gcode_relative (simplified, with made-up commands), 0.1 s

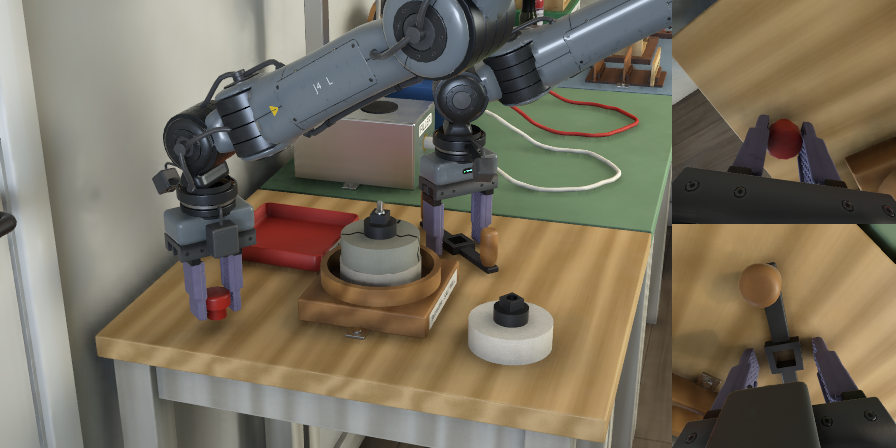R 266 -219 14, 0 0 -100, -70 -71 0, 62. L 486 81 33, 0 0 -100, -65 -76 0, 33. Base. Camera -62 1144 647, 32 -86 -40, -94 -34 -3

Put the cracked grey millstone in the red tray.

T1 G91 G1 X0.0 Y0.5 Z9.5 A0.0 B0.0 C-0.5 S61.8
T2 G91 G1 X0.0 Y0.0 Z0.0 A0.0 B0.0 C0.0 S0.1
